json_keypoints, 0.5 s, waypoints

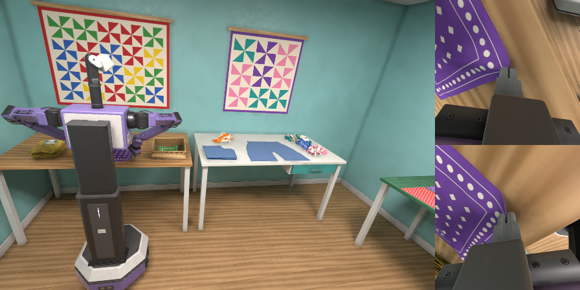R 347 -113 32, 30 31 -90, -63 -64 -44, 2. L 340 220 34, 32 -30 -90, -65 62 -44, 1. Base. Camera -1305 -464 881, 90 -20 -39, -17 -98 9
{"right": {"points": [310.3, -150.3, 139.7, 353.7, -105.7, 36.5, 339.9, -119.9, 26.9]}, "left": {"points": [302.1, 256.7, 141.9, 333.2, 227.1, 29.4, 347.1, 213.8, 38.7]}, "base": [0.0, 0.0, 0.000]}

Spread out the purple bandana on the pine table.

{"right": {"points": [266.7, -153.9, 125.6, 313.2, -105.7, 25.3, 298.0, -121.2, 13.8]}, "left": {"points": [260.1, 257.7, 127.3, 293.4, 225.6, 16.1, 306.3, 213.4, 25.3]}}
